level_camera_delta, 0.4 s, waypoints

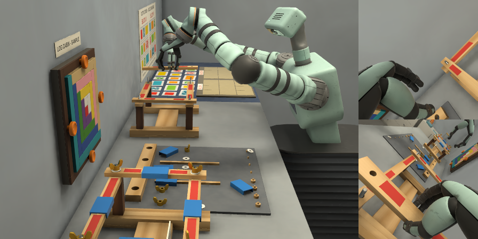R -34 402 1867, 1 100 0, -6 0 -100, 25, tips 13 21 104, 18 58 105, 3 58 105. L -36 323 1490, 0 100 1, 100 0 -5, 35, tips 13 -16 104, 17 -63 105, 4 -63 105. Base. Camera 625, 0 33 94, 100 0 0

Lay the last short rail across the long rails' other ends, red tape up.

R497519499501499502485t501516496i500489497m500494498 L500500500t500500500i500500500 B500500500
